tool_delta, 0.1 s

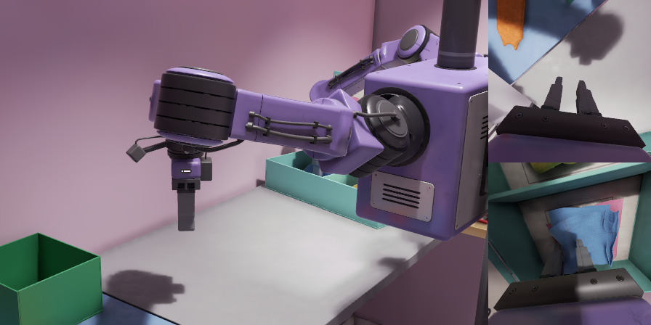R 230 578 1868, 0 100 -1, -75 -1 -66, 26. L -95 462 1173, 0 100 0, -9 0 100, 29. Base. Camera 625, 1 29 96, 100 -2 0

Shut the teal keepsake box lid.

R501496499504500500500 L500500500 B500500500
